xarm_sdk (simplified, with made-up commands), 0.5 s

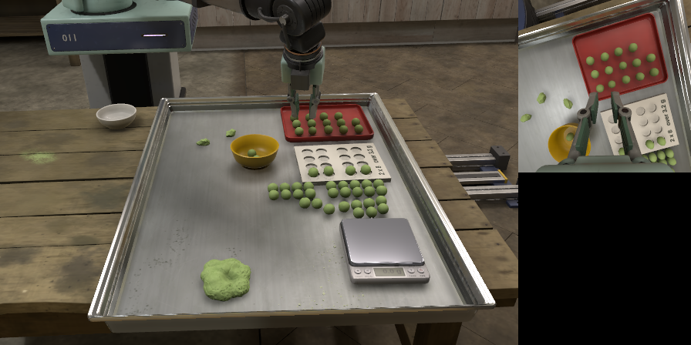R 479 460 75, -34 8 -94, 24 97 0, 22. Camera 1375 340 494, -85 3 -53, 4 100 -2
arm.set_servo_cartesian([479.1, 460.1, 75.1, -179.9, -20.6, 165.9])
arm.set_gripper_position(190)

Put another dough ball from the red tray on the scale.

arm.set_servo_cartesian([398.9, 543.0, 58.1, -179.9, -20.9, 141.4])
